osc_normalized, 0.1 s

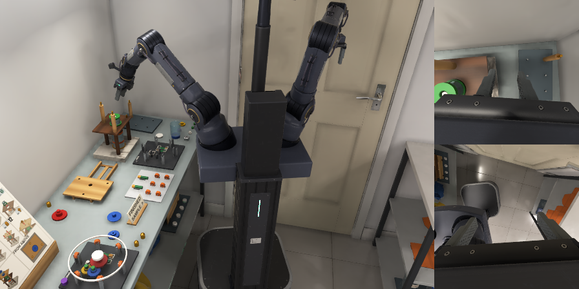R 241 -368 509, 0 0 -100, 0 -100 0, 110. L 492 602 245, 19 36 -91, 88 -47 0, 40. Base. Camera -1355 310 1165, 82 -10 -56, -11 -99 2

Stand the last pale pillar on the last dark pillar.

[0.000, 0.000, 0.000, 0.000, 0.000, 0.000, -1.00, 0.142, -0.009, -0.057, 0.030, -0.017, -0.016, 0.28, 0.000, 0.000, 0.000]
